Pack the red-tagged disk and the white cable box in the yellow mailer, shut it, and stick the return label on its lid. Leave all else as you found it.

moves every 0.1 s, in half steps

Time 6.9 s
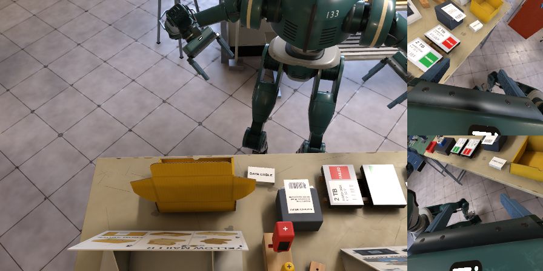C553 R508713477561566456430520431110e466729554 L628715446429565474457489590110e708737487

hold
B500499500
B501497501
B502493503
B503489505
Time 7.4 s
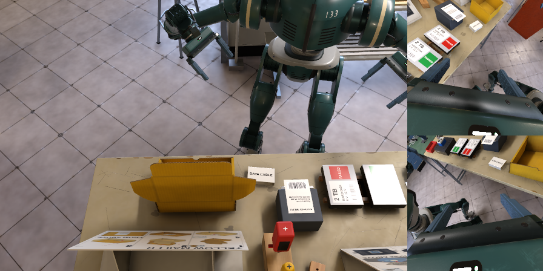C553 R507713477561566456430519431110e465729554 L628715446429565474457489590110e707737488

B504486507
B506483508
B507479509
B507476510
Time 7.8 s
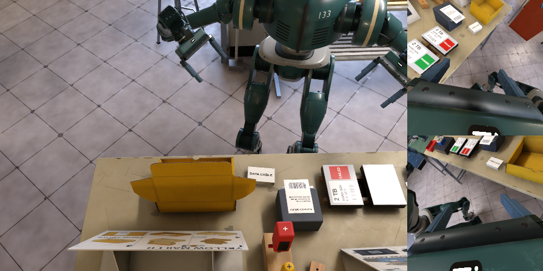C553 R501713474562566458432519430110e457729551 L622715446429565472455489589110e701737490

B508474511
B509472513
B510469514
B510467515
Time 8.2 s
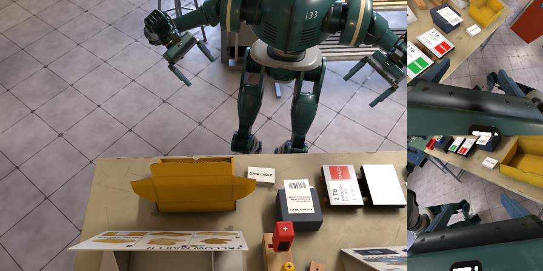C553 R491713471564566460434520427110e444729545 L613715447431565469452489587110e690737494

B511465515
B512463516
B512462517
B512461517
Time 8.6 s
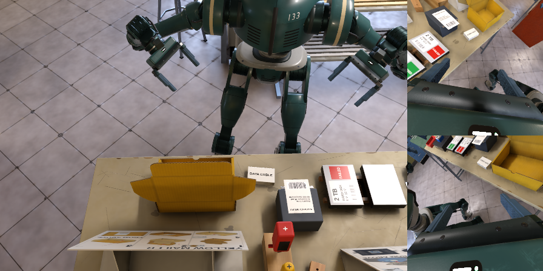C553 R478713465566566463438520424110e428729538 L601715448432565466447489584110e676737498

B512461517
B513460518
B513460518
B513461518
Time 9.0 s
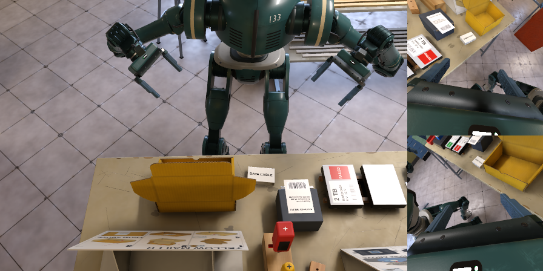C553 R464713459567566467442520421110e410729529 L588715448434565462443489582110e660737502

B512462517
B512462517
B512463516
B511465516
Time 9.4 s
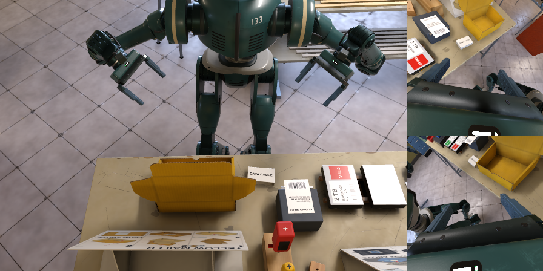C553 R451713452569566470446520418110e394729519 L576715447436565459439489579110e645737505

B510467515
B510469514
B509471512
B508473511
